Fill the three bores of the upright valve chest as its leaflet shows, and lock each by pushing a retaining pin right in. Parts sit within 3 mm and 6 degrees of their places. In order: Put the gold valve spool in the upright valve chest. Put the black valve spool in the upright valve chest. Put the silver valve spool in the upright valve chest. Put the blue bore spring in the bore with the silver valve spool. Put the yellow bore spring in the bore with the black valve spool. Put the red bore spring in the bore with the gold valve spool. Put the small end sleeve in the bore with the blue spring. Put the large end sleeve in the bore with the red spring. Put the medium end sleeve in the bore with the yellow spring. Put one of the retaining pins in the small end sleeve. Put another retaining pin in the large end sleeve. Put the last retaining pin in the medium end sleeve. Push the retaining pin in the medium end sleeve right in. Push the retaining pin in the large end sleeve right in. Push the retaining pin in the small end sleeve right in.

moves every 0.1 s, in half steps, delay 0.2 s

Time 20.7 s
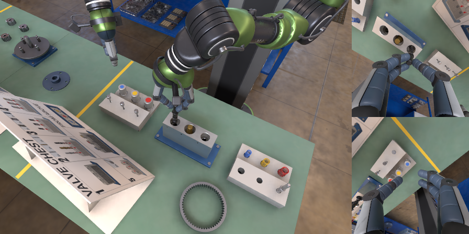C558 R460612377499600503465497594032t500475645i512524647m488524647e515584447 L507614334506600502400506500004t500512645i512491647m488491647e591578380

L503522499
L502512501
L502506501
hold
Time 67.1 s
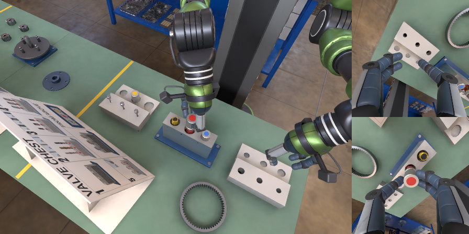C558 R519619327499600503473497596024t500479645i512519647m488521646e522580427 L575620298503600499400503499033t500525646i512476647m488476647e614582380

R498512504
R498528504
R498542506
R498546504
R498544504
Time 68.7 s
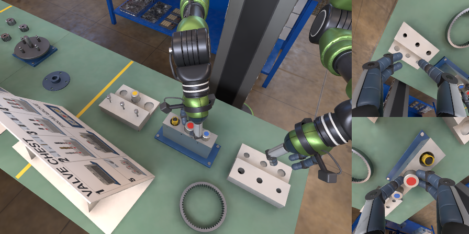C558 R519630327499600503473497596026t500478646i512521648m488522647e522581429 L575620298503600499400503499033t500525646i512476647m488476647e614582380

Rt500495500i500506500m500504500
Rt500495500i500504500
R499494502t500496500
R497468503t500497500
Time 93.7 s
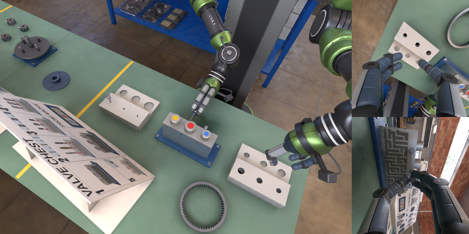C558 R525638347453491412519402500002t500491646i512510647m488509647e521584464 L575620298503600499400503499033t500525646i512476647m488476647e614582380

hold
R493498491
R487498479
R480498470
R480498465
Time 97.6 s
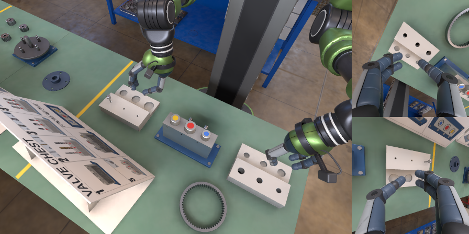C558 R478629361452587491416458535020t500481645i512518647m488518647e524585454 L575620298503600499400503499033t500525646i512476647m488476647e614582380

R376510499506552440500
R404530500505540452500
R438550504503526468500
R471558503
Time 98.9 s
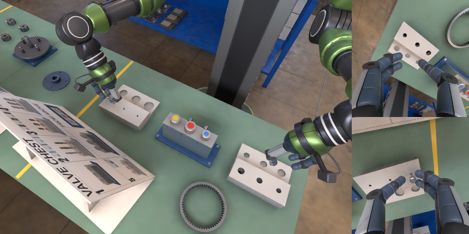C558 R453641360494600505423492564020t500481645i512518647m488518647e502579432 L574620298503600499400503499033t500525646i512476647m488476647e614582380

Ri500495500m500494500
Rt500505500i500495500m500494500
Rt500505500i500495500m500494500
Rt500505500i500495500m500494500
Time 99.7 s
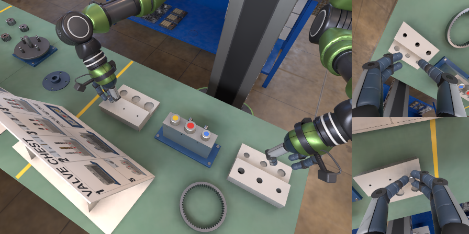C558 R453641360494600505423492564004t500488646i512509648m488508648e502579432 L574620298503600499400503499033t500525646i512476647m488476647e614582380

R508438501500498504500
R522418501501494509500
R554422501499482523500
R593444501496466540500
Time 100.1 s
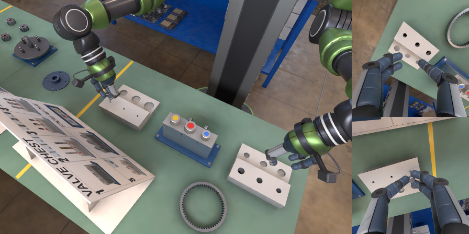C558 R454635360493600505423492563002t500490645i512510647m488508647e503579432 L574620298503600499400503499033t500525646i512476647m488476647e614582380

R625470503494454554500
R644488505495448563500
R647500508494446565500
R645506512493444567500
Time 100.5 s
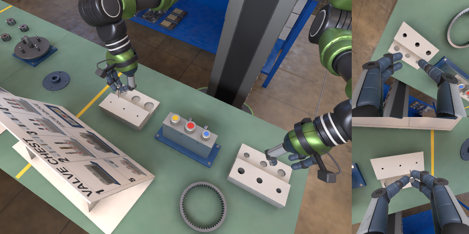C558 R467627360472596500417475550002t500490645i512510647m488508647e513583439 L574620298503600499400503499033t500525646i512476647m488476647e614582380

R640510514493444567500
R634514516493442567500
R627516517493442567500
R620520519493442567500
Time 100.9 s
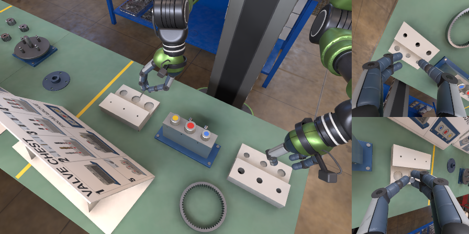C558 R489627361441579484420446526002t500490645i512510647m488508647e525585456 L575620298503600499400503499033t500525646i512476647m488476647e614582380

R608522518493442567500
R594524519493442567500
R578526516493442567500
R565528517493442567500
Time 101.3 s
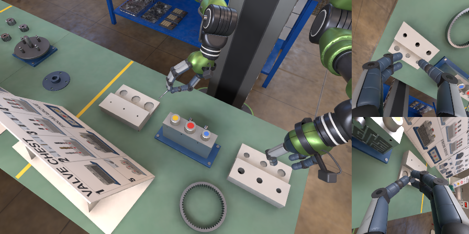C558 R509630363424549458444417504002t500490645i512510647m488508647e521584471 L575620298503600499400503499033t500525646i512476647m488476647e614582380

R550530515493442567500
R538530514493442567500
R527528509493444567500
R514526502492446564500
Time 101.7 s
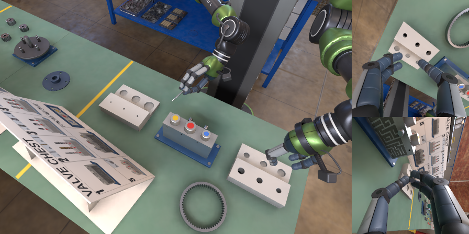C558 R518634365427523436474404495002t500490645i512509647m488508647e516583474 L574620298503600499400503499033t500525646i512476647m488476647e614582380

R505522489493452556500
R494516478496462544500
R488510473498476530500
R488504477
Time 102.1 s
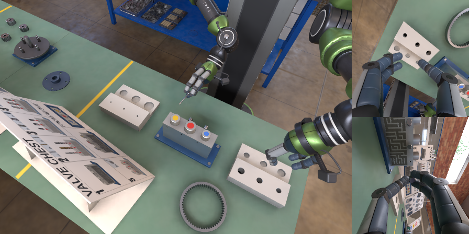C558 R520637363447496416512401497002t500490645i512509647m488508647e513582476 L574620298503600499400503499033t500525646i512476647m488476647e614582380

R491502485
hold
hold
hold
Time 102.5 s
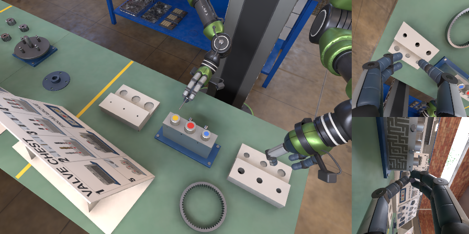C558 R519638360452492413519402498002t500490645i512509647m488508647e515582475 L574620298503600499400503499033t500525646i512476647m488476647e614582380

hold
R491498485
R484498471
R480498465
R482498471
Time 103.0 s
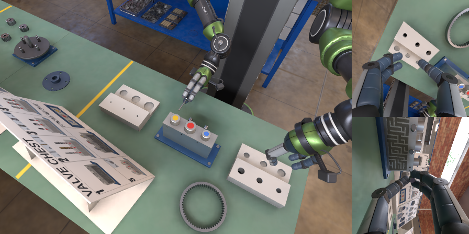C558 R518638359452493413519402498002t500490645i512509647m488508647e516582475 L574620298503600499400503499033t500525646i512476647m488476647e614582380

R487498479
R491498485
R495498491
hold
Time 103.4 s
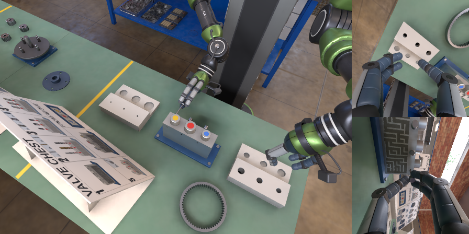C558 R515638353452492413519402498002t500490645i512509647m488508647e519583473 L574620298503600499400503499033t500525646i512476647m488476647e614582380

hold
hold
R494500489
R486500477
R479498467
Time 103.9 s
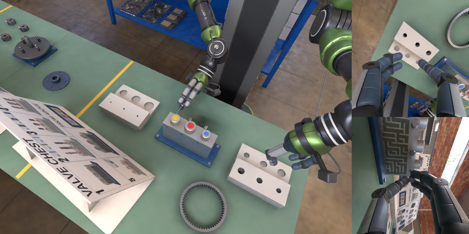C558 R515638353452493413519402498002t500490645i512509647m488508647e519583472 L574620298503600499400503499033t500525646i512476647m488476647e614582380

R478498465
R481498468
R485500474
R489498485
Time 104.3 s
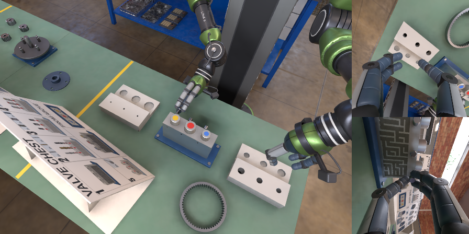C558 R512638347452492413519402498002t500490645i512509647m488508647e521584469 L574620298503600499400503499033t500525646i512476647m488476647e614582380

R495498491
hold
hold
hold
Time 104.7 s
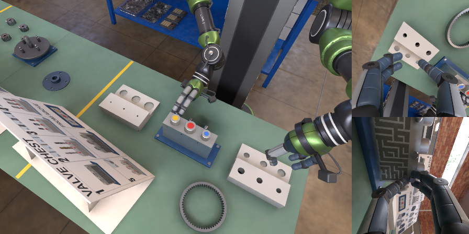C558 R510638345452492413519402498002t500490645i512509647m488508647e522584467 L574620298503600499400503499033t500525646i512476647m488476647e614582380

hold
R500498500t500501499i500499499m500500499
Rt500495500i500505500m500505500
Rt500492500i500508500m500509500
Rt500492500i500508500m500510500
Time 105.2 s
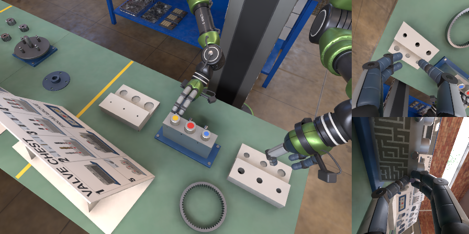C558 R510638344452493413519402498002t500490645i512510647m488508647e522584467 L574620298503600499400503499033t500525646i512476647m488476647e614582380

R502500505t500494501
R509500519t500495501m500503500
R518496534
R524482536t500499500
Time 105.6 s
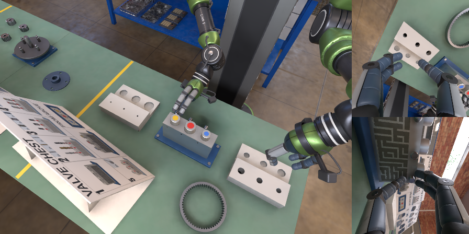C558 R510638344452493413519402498019t500482645i512517646m488518647e522584467 L575620298503600499400503499033t500525646i512476647m488476647e614582380

R521466527500498500500t500501500
R510464507
R498474490
R492486483
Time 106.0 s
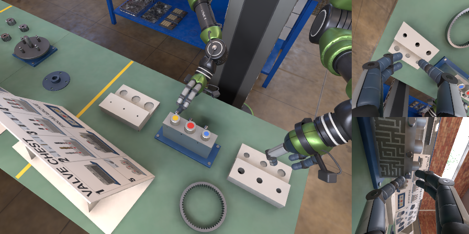C558 R513635349452493413519402498021t500480646i512518646m488518647e520584471 L574620298503600499400503499033t500525646i512476647m488476647e614582380

R490494483
hold
hold
R499496497
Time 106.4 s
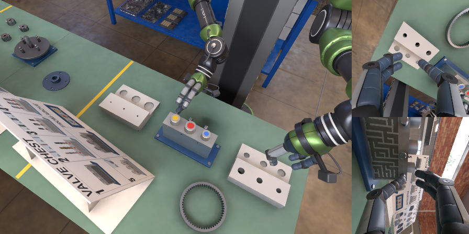C558 R512633347452493412519402497019t500482645i512518646m488518647e521584471 L575620298503600499400503499033t500525646i512476647m488476647e614582380

hold
hold
R515498506
R532498512
R553498503
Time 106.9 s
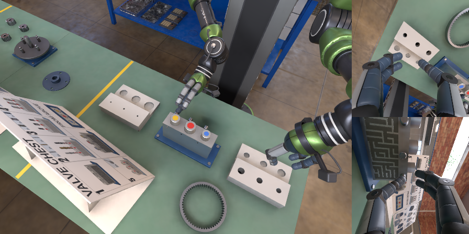C558 R512633347452493412519402497020t500481645i512518646m488518647e521584471 L575620298503600499400503499033t500525646i512476647m488476647e614582380

R562498487
R554498471
R538498462
R517500466
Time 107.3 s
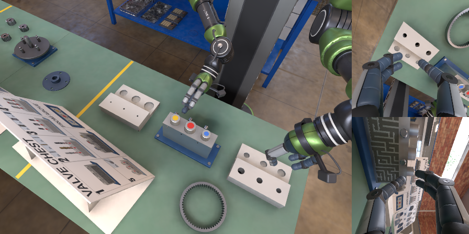C558 R518632347452493413519402498020t500481646i512518646m488518647e520584469 L574620298503600499400503499033t500525646i512476647m488476647e614582380

R503498473
hold
hold
hold
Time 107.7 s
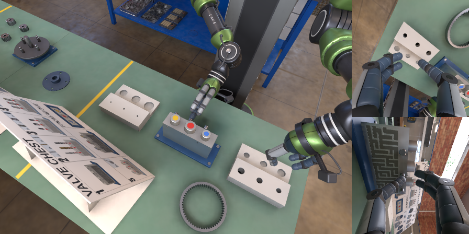C558 R523633341452493413519402498020t500481646i512518646m488518647e522585462 L575620298503600499400503499033t500525646i512476647m488476647e614582380

hold
hold
R515498504
R534498508
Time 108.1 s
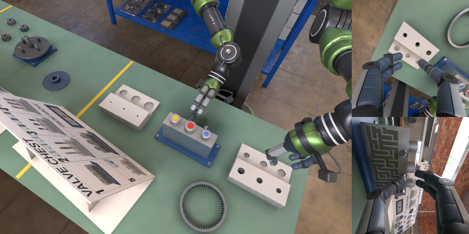C558 R523633341452493412519402497019t500481645i512518646m488518647e522585462 L575620298503600499400503499033t500525646i512476647m488476647e614582380

R554498497
R564498484
R556498470
R542498463
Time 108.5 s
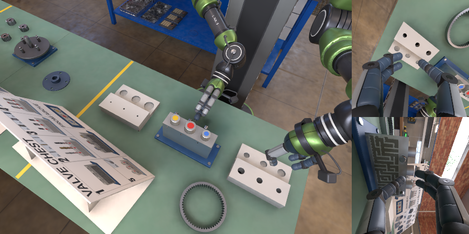C558 R529633340452493413519402498020t500481646i512518646m488518647e523585459 L574620298503600499400503499033t500525646i512476647m488476647e614582380

R522500468
R507500475
hold
hold
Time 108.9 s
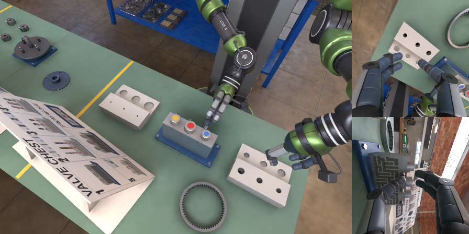C558 R534632335452493413519402498020t500481646i512518646m488518647e526585454 L575620298503600499400503499033t500525646i512476647m488476647e614582380

hold
hold
hold
R511494520t500494500i500504500m500504500
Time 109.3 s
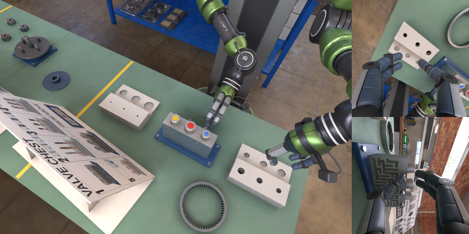C558 R534633334452493413519402498019t500482645i512518646m488518647e527585452 L575620298503600499400503499033t500525646i512476647m488476647e614582380

R523488543t500484500i500513500m500513500
R533466564t500483500i500515500m500515500
R538444573t500489500i500511500m500511500
R533430564t500496500
R526434550
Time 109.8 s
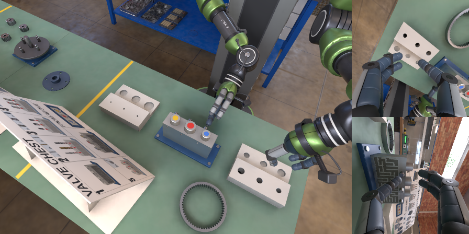C558 R538630340452493412519402497046t500467645i512530647m488530647e524585457 L575620298503600499400503499033t500525646i512476647m488476647e614582380

R515452530
Rt500501500
hold
hold
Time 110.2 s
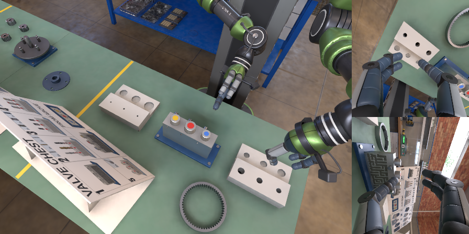C558 R542621347452493412519402497050t500465645i512533647m488533647e520585462 L575620298503600499400503499033t500525646i512476647m488476647e614582380

hold
hold
hold
hold
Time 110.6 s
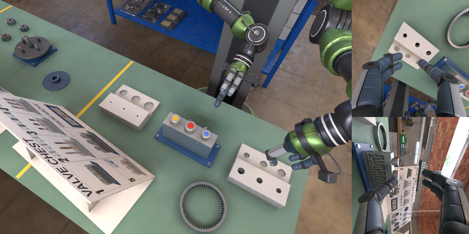C558 R542620347452493412519402498050t500466646i512533647m488533647e520585462 L575620298503600499400503499033t500525646i512476647m488476647e614582380

hold
hold
hold
hold
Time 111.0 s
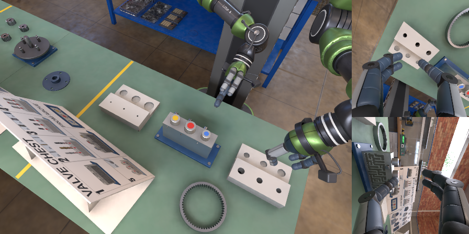C558 R542620348452493413519402498050t500466646i512533647m488533647e520585462 L575620298503600499400503499033t500525646i512476647m488476647e614582380

hold
hold
hold
hold
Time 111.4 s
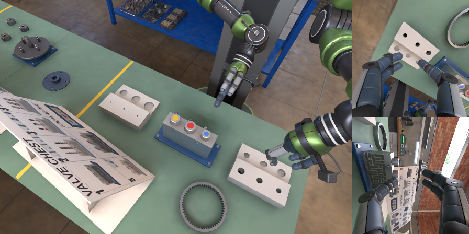C558 R542620348452493413519402498050t500466646i512533647m488533647e520585462 L575620298503600499400503499033t500525646i512476647m488476647e614582380

done
